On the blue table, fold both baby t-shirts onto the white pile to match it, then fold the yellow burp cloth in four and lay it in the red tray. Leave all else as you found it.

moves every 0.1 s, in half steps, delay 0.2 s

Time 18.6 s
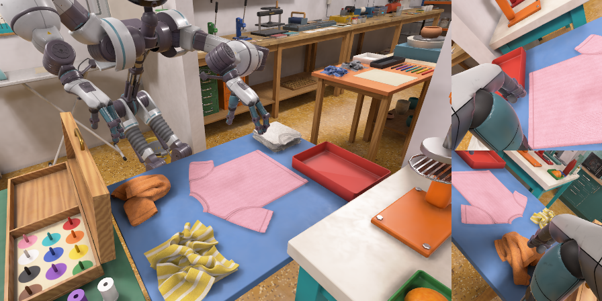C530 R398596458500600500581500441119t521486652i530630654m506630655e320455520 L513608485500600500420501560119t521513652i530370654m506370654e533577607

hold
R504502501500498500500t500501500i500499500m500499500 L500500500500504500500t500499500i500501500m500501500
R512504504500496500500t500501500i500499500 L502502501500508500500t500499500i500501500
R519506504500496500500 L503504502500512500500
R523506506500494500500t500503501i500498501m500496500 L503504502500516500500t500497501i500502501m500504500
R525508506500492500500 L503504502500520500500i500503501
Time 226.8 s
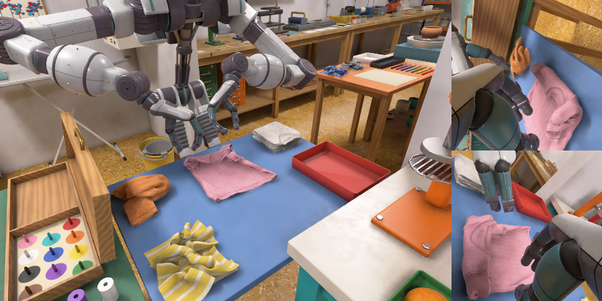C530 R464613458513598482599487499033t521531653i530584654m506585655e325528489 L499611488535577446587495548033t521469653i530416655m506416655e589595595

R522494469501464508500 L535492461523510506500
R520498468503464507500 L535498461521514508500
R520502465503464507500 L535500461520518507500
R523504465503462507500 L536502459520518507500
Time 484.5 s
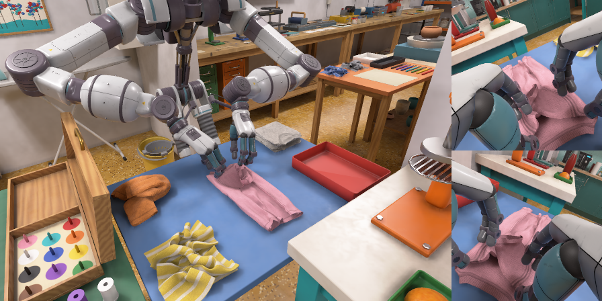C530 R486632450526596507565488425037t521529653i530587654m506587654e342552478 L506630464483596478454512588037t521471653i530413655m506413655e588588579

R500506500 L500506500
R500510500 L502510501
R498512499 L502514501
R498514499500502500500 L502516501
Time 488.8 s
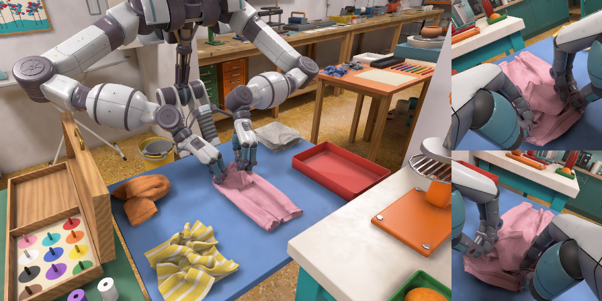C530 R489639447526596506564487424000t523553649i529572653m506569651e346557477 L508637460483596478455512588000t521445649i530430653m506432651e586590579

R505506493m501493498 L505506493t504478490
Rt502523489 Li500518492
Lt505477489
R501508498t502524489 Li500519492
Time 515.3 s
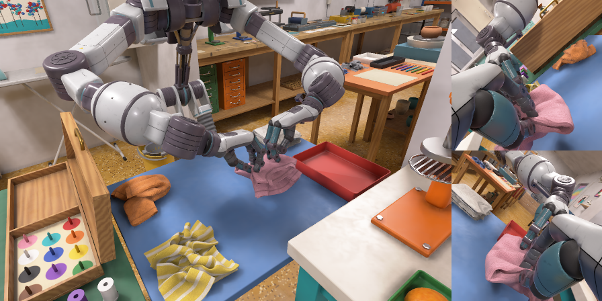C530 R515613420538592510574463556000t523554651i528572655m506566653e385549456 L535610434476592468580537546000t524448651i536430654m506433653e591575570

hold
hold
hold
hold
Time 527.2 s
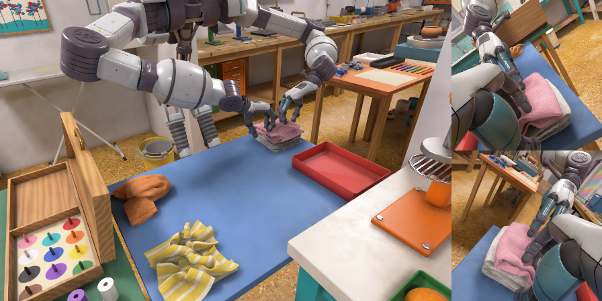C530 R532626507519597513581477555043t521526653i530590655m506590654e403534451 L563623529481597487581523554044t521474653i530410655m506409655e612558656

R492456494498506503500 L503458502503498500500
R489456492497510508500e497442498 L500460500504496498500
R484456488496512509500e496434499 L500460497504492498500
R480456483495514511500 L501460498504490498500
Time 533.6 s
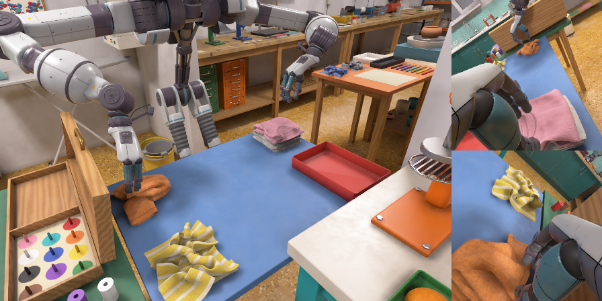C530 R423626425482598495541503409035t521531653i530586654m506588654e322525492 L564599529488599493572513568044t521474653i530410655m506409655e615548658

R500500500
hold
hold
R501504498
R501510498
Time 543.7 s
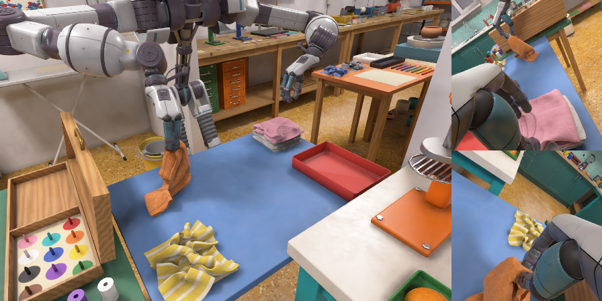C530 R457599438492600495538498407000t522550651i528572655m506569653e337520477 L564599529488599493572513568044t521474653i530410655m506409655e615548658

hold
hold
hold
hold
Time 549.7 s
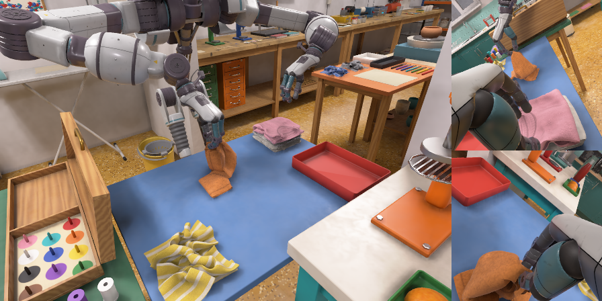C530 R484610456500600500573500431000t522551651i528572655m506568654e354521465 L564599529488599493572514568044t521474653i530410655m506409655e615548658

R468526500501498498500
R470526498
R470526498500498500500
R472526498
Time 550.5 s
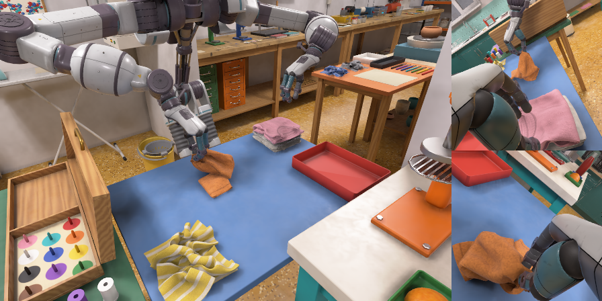C530 R471620455500600500574500433000t522551651i528572655m506568654e342525473 L564599529488599493572513568044t521474653i530410655m506409655e615548658

R482520497500498500500
R484520498
R487518498
R490514500
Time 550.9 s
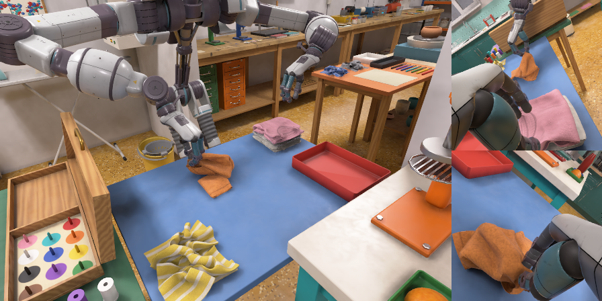C530 R467625455500600500575500434000t522551651i528572655m506568654e339526475 L564599529488599493572513568044t521474653i530410655m506409655e615548658

R496508499
hold
R500500500
hold
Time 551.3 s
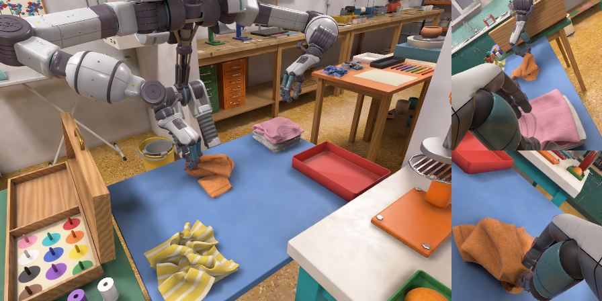C530 R465628454500600500575500434000t522551651i528572655m506568654e338527476 L564599529488599493572513568044t521474653i530410655m506409655e615548658

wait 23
R504492501500498500500
R510482502
R516474502500496500500e507488493
R519470501e509484491
R519468501500496500500
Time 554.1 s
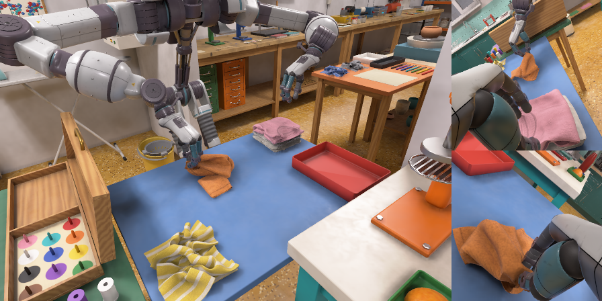C530 R466626455500600500575500434000t523551651i528572655m506568654e338526476 L564599529488599493572513568044t521474653i530410655m506409655e615548658

R520464502
R520462502500496500500
R523458502500496500500
R524456505502494501500
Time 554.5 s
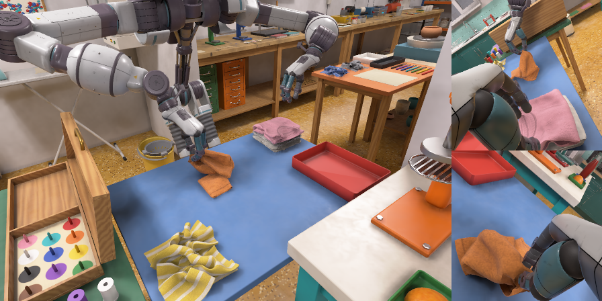C530 R470620455500600500577500436000t523551651i528572655m506568653e340524474 L564599529488599493572513568044t521474653i530410655m506409655e615548658

R524452505500494500500
R524450505500494500500
R524448505500494500500e514476490
R524444505498494499500
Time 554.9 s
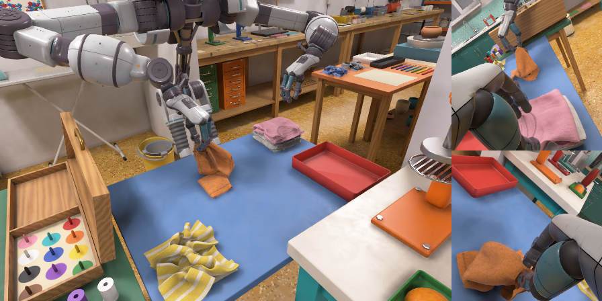C530 R475609456500600500579500439000t523551651i528572655m506568653e342521473 L564599529488599493572513568044t521474653i530410655m506409655e615548658

R524444505495492497500
R523444506494490498500
R523442506492490497500
R521440505493490495500
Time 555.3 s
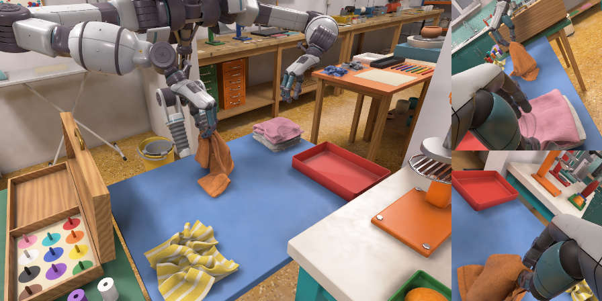C530 R480598457501600498582498443000t523551651i528572655m506568653e344517472 L564599529488599493572513568044t521474653i530410655m506409655e615548658

R520440507493490495500
R518440505493490495500e504478501
R517442507493490495500e502476501
R515440506493490495500
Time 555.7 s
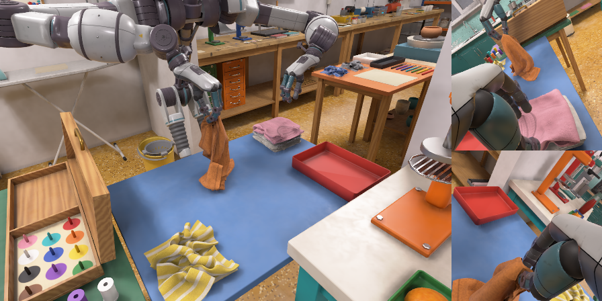C530 R485585458504600493586493450000t523551651i528572655m506568653e345514471 L564599529488599493572513568044t521474653i530410655m506409655e615548658

R514442508493490495500
R514440505492490494500
R511446505491490491500
R508448506491490491500
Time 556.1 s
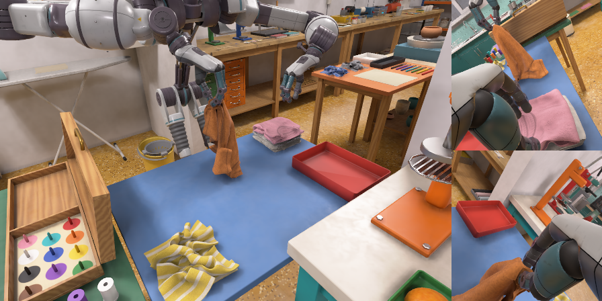C530 R489572459508599488589488457000t523551651i528572655m506568654e345510472 L564599529488599493572513568044t521474653i530410655m506409655e615548658

R507448505491492491500
R508448503494492491500e490488507
R508452503494492491500i501475489m500491495e492488511
R507456505493492493500
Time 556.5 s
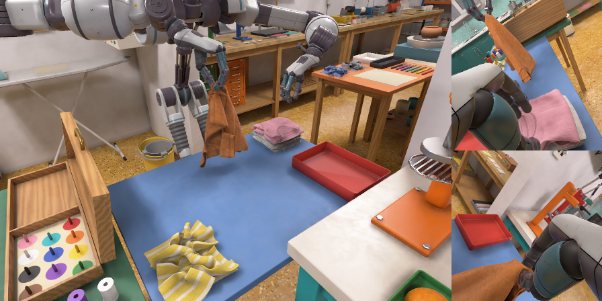C530 R491560460515597482591480464000t523551651i528573655m506568654e343509473 L564599529488599493572513568044t521474653i530410655m506409655e615548658

R504462505495494494500
R503462502495494494500
R503464502495494494500
R502470501496496495500
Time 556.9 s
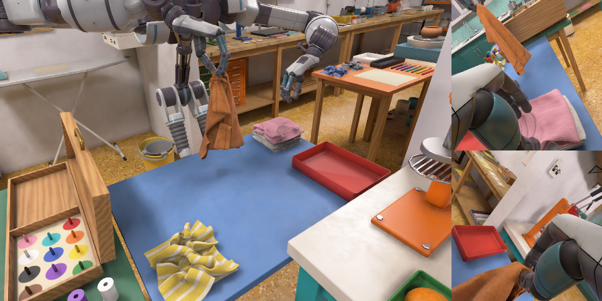C530 R493551460521596479592473470000t522551651i525573655m505568653e341507475 L564599529488599493572513568044t521474653i530410655m506409655e615548658

R502476501496496495500
R502486501
hold
hold
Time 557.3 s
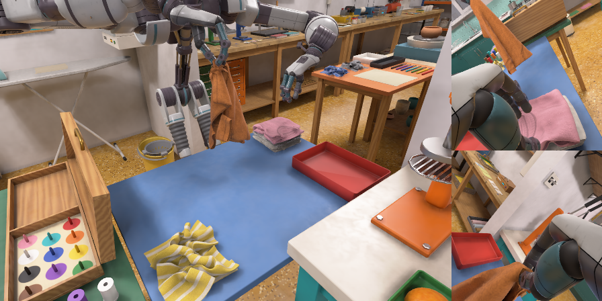C530 R493544460525594476591469474000t522551651i525573655m505568653e340507476 L564599529488599493572513568044t521474653i530410655m506409655e615548658

hold
hold
hold
hold
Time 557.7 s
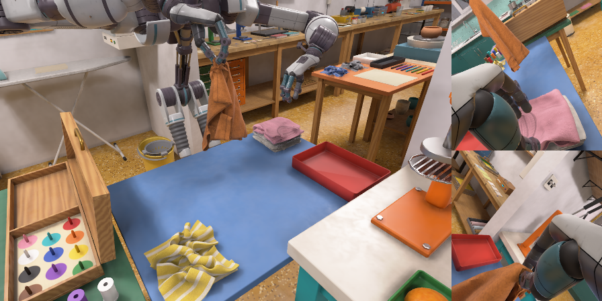C530 R494543461526594476591468475000t522551651i525573655m505568653e340507476 L564599529488599493572513568044t521474653i530410655m506409655e615548658

hold
hold
hold
hold
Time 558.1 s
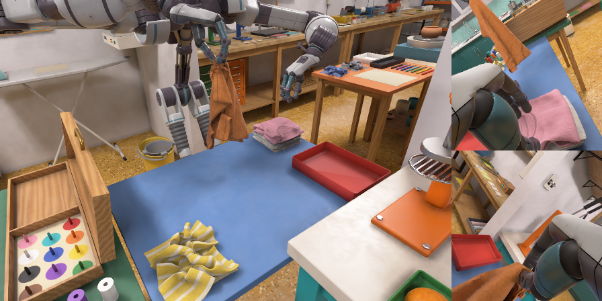C530 R494543461526594476591468475000t522551651i525573655m505568653e340507476 L564599529488599493572513568044t521474653i530410655m506409655e615548658

hold
hold
hold
hold
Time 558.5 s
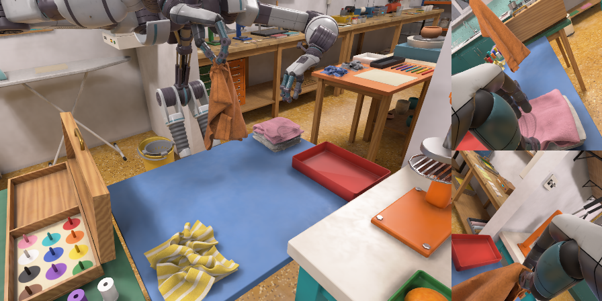C530 R494544461526594476591468475000t522551651i525573655m505568653e340507476 L564599529488599493572513568044t521474653i530410655m506409655e615548658

hold
hold
hold
hold
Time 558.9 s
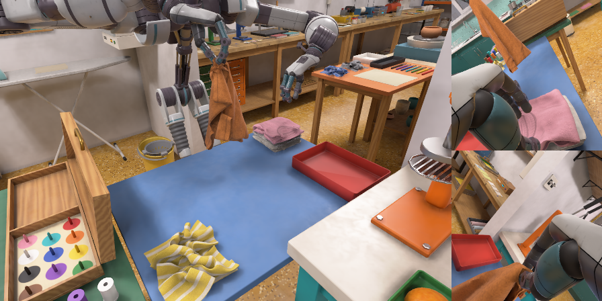C530 R494544461526594476591468475000t522551651i525573655m505568653e340507476 L564599529488599493572513568044t521474653i530410655m506409655e615548658

hold
hold
hold
hold
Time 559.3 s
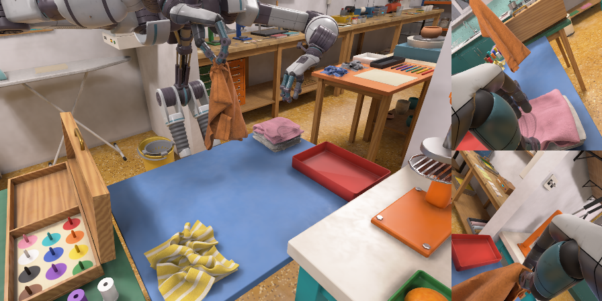C530 R494544461526594476591468475000t522551651i525573655m505568653e340507476 L564599529488599493572513568044t521474653i530410655m506409655e615548658

hold
hold
hold
hold
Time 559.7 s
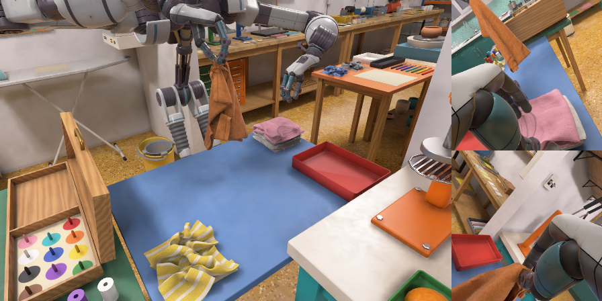C530 R494544461526594476591468475000t522551651i525573655m505568653e340507476 L564599529488599493572513568044t521474653i530410655m506409655e615548658

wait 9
R501500498 B499500500
R503500495 B497500500
R506500492 B495500500
R507498490 B494500500
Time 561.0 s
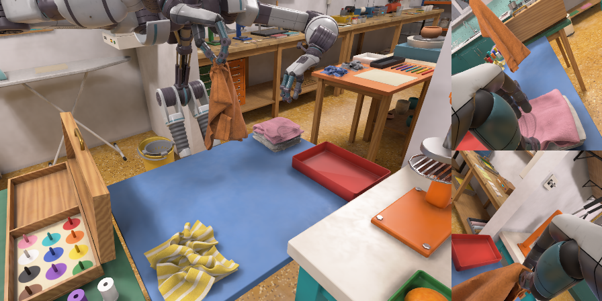C530 R494544460526594476591468474000t522551651i525573655m505568653e340507476 L564599530488599493572513568044t521474653i530410655m506409655e614548658

R508498486 B492500500
R510500483 B490500500
R513500482 B488500500
R514498480e516490492 B487500500
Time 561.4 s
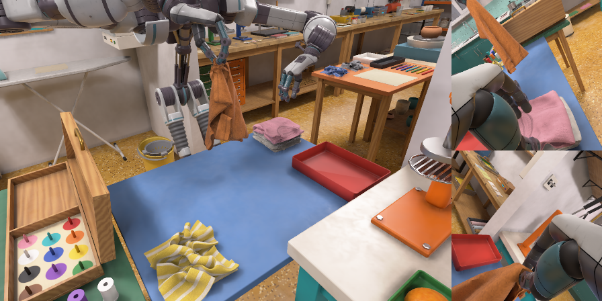C530 R494544460526594476591469474000t522551651i525573655m505568653e340506477 L562599532488599493572513568044t521474653i530410655m506409655e613548661

R515498479e516486492 B486500500
R517498475 B485500500
R517500473 B484500500
R517500473 B483500500
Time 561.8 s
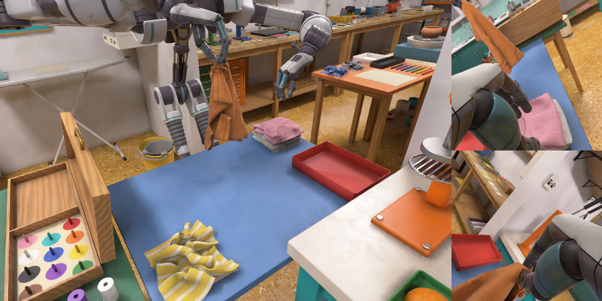C530 R494543460526594476591469474000t522551651i525573655m505568653e340504480 L559599537488599493572513568044t521474653i530410655m506409655e610548665

R516498474 B483500500
R517498475 B484500500
R517498475 B485500500
R518500474 B485500500
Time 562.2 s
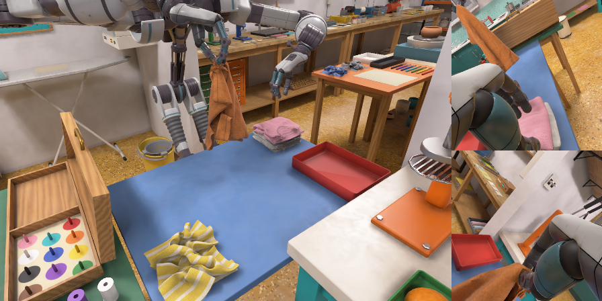C530 R493543461526594476591469474000t522551651i525573655m505568653e340503483 L555599543488599493572513568044t521474653i530410655m506409655e606548671

R516502474 B486500500
R513500478 B487500500
R513498482498500499500 B488500500
R512500484 B489500500
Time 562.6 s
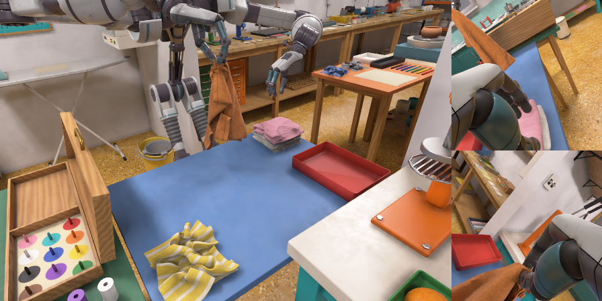C530 R494544460525594476591469474000t522551651i525573655m505568653e340503486 L551599548488599493572513568044t521474653i530410655m506409655e602548676

R510500485e512490496 B491500500
R508500489 B493500500
R506500492 B495500500
R503502492
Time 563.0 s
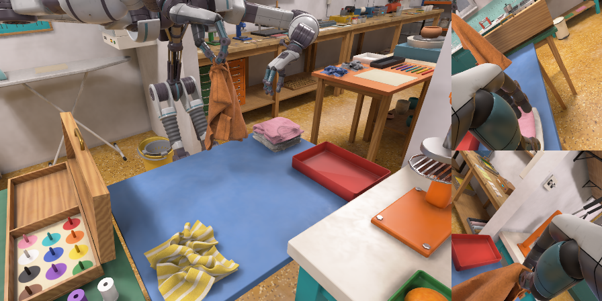C530 R493543461526593476591468475000t522551651i525573655m505568653e340502488 L549598552488599493572513568044t521474653i530410655m506409655e600548680

hold
R501500498
hold
hold
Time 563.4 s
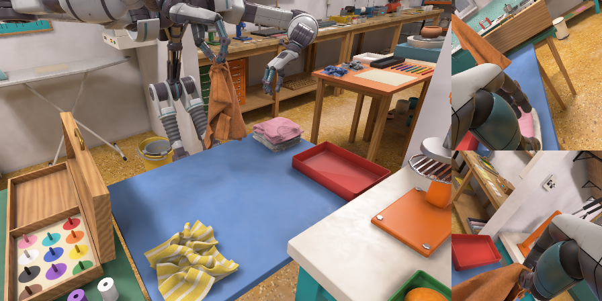C530 R493543461526593476591468475000t522551651i525573655m505568653e340501489 L548598552488599493572513568044t521474653i530410655m506409655e599548681

hold
hold
hold
hold
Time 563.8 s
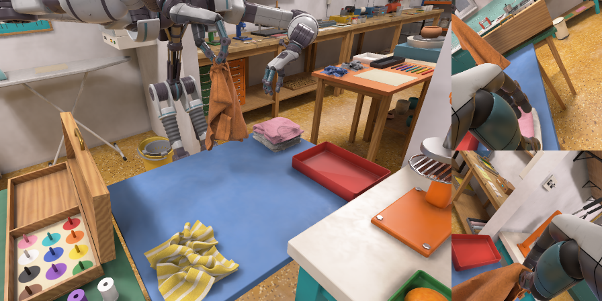C530 R494543461526593476591468475000t522551651i525573655m505568653e340501489 L548599552488599493572513568044t521474653i530410655m506409655e599548681

hold
hold
hold
hold
